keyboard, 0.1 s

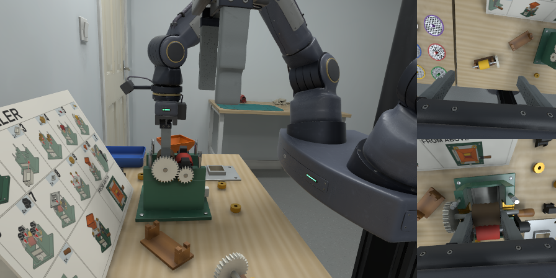R -90 204 613, 0 100 0, -14 0 99, 48. L 8 20 288, 0 100 0, -15 0 99, 110. Base. Camera 345, 2 27 96, 100 -6 0

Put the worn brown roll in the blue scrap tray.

R> r13 e1 x10
